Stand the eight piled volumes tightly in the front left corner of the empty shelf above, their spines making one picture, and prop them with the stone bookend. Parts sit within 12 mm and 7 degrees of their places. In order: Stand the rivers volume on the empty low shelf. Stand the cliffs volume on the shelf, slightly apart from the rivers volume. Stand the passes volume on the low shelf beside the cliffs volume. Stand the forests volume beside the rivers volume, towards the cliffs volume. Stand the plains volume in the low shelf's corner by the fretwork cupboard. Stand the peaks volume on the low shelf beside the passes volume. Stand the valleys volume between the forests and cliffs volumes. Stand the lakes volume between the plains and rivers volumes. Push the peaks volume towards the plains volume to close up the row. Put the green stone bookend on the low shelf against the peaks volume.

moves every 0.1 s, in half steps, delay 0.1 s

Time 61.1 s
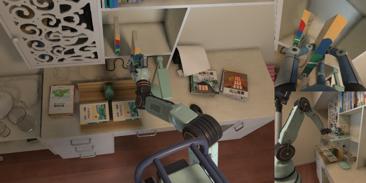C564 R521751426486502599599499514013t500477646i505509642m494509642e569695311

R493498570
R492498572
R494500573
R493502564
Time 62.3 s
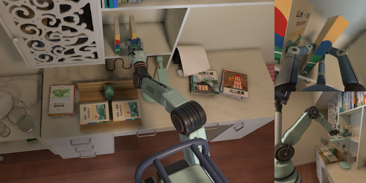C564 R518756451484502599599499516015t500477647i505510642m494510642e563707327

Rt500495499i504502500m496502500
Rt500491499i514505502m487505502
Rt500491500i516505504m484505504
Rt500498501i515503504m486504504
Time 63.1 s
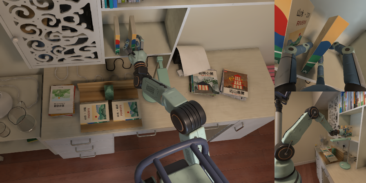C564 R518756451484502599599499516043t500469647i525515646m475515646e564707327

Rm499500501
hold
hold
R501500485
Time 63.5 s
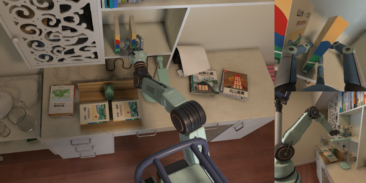C564 R518756451484502599599499516045t500469647i526515646m474516647e564707327

R505500465
R506500438
R504502416501500498500i501501501m499500500
R483514410501502492500
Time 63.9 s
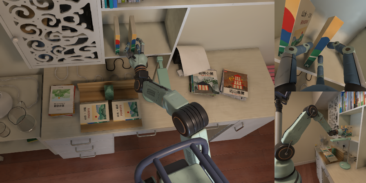C564 R519757441484502599599499517045t500469647i526515646m474516647e565702320

R461530410501502485500i501501500
R443542420503500482500
R437548424503500480500
R436552426502502477500
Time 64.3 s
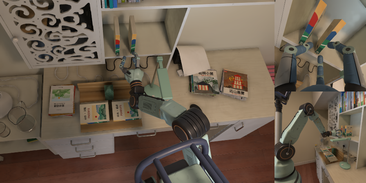C564 R511763423484502599598488516046t500469647i527516646m473516647e560701316

R439554425504502478500
R444554423504500478500
R446556422502500477500
R449556421503500475500
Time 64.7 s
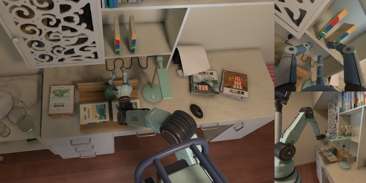C564 R498775406485502599595472515046t500469647i527516646m473516647e548706314

R453558420505500476500
R456558419505502476500
R457558415504502478500
R459560416502500477500
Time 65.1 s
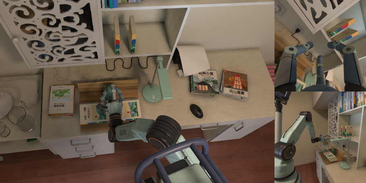C564 R488788389487501599588455513046t500469647i527516646m473516647e535713310

R463560417502500477500
R464560416504502478500
R463560417504502478500
R462562419504500478500
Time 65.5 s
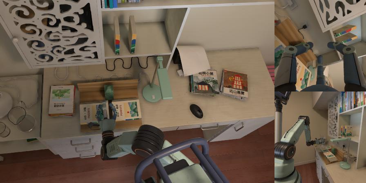C564 R480800370488501599580441511046t500469647i527516646m473516647e522723303

R463566422504500478500
R467574430503500475500
R467584440503500475500
R471590457502502477500
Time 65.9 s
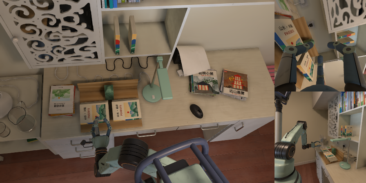C564 R472816354488501599568427509046t500469647i527516646m473516647e510738294

R477586472503502480500
R485566484501500485500
R492544493501498492500
R496522499500498496500
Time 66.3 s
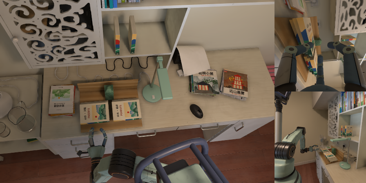C564 R467832349489500599558419506046t500469647i527516646m473516647e504752291

hold
hold
R502500501500500500500
hold
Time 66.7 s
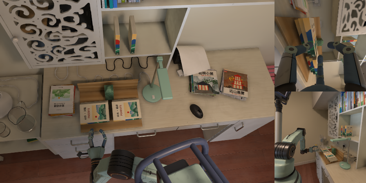C564 R467833349488500599557418507046t500469647i527516646m473516647e504753292

hold
hold
hold
R499502502500500496500
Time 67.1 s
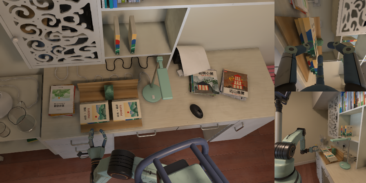C564 R467834349488500599557418507046t500469647i527516646m473516647e504753292

R498506506502500490500
R498508510503500482500
R499512515503500475500
R498514516503500471500
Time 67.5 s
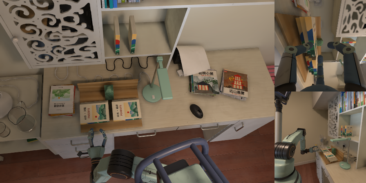C564 R467835350489500599548413506046t500469647i527516646m473516647e503755293

R499514519503500469500
R499516519503500469500
R499516519503500469500
R497514518504498467500
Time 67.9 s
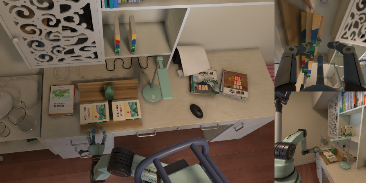C564 R467838354489500599527404503046t500469647i527516646m473516647e503758296

R498514516504498467500
R500514517503500471500
R499510519503500475500
R496506526501500485500
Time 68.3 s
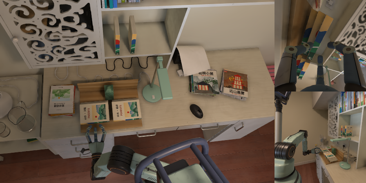C564 R466841358489500599505400501046t500469647i527516646m473516647e504761298

R496506533500500494500t500501499m501499499
R496504533t500505499i496497499m506496498
R496502526t500502500i498498501m502499500
R500500517t500504499i495497499m505497499
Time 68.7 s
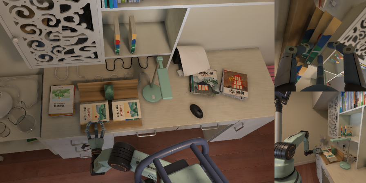C564 R465842364489500599500400500044t500471646i527515646m474515646e504762302

Rt500499501i500500501m499501501
Rt500499500
Rt500503500i497498500m502499500
Rt500507498i492496497m508495497
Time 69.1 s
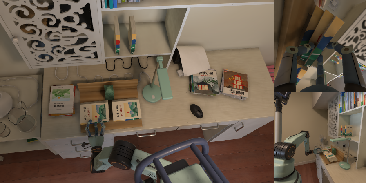C564 R466842366488500599500400500040t500472647i524514647m476514647e505762303

Rt500504500i496498500m503498500
Rt500507497i490494496m510494496
Rt500512495i486491493m514491493
hold
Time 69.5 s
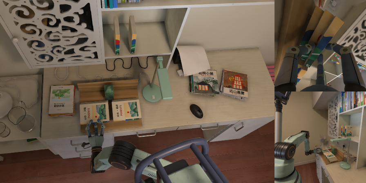C564 R465842366488500599500400500027t500477646i518511645m482511645e505762303

R499500497i492492496m508493496
R501500487t500509497i498493499m502494499
R503500475t500508498i501494500m499494500
R503500469t500506498i503494500m498495500
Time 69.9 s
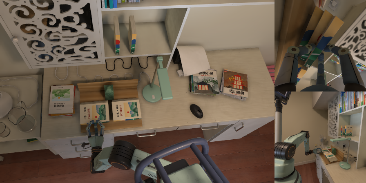C564 R466842365488500599500400500021t500477646i513510644m487510644e504762301

R505500470t500505498i502497500m498497500
R503500482t500502499i500499500m500499500
Rt500499500i500501500m500501500
Rt500497500i502502500m498502500
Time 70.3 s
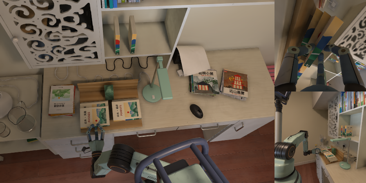C564 R466842360488500599500400500023t500476646i514511644m486511644e504761299

Rt500495500i504502500m496502500
Rt500493500i512504501m488504501
Rt500496500m489504502
R500500500i509502502m491503502
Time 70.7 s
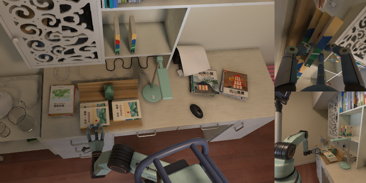C564 R466842360488500599500400500036t500470646i520514645m480513645e504761299

R499500502
R498500512
R498500523
R498500527m499500500
